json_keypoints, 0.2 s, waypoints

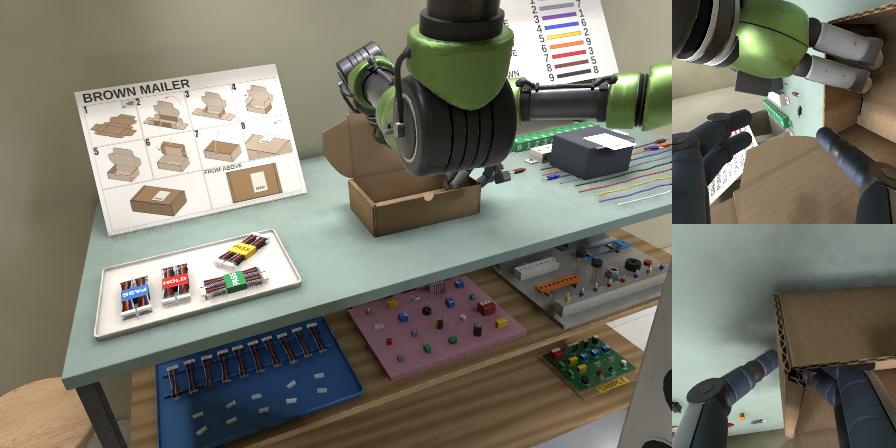R 465 -35 24, 41 8 -91, -3 100 7, 4, tips 0 -12 143, 12 10 145, -12 9 145. L 496 -9 136, 6 -91 -41, 23 41 -88, 60, tips 0 40 145, 12 -38 146, -12 -38 147. Base. Camera -289 479 443, 84 -27 -47, -34 -94 -8
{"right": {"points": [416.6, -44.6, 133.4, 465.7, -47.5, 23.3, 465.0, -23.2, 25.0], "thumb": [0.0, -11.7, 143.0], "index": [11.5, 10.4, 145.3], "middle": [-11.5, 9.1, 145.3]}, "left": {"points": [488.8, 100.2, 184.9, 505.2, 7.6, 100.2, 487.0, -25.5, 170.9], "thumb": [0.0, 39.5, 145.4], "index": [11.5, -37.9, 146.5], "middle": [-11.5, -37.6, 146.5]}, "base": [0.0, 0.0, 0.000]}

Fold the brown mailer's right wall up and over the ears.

{"right": {"points": [416.2, -44.7, 133.0, 465.4, -45.5, 23.0, 464.8, -25.5, 24.5], "thumb": [0.0, -2.3, 138.6], "index": [11.5, 4.5, 143.1], "middle": [-11.5, -2.7, 140.0]}, "left": {"points": [498.6, 51.0, 165.8, 514.8, -53.3, 95.8, 489.4, -75.2, 169.2], "thumb": [0.0, 39.5, 145.6], "middle": [-11.5, -37.9, 146.5]}, "base": [0.0, -0.2, -0.001]}
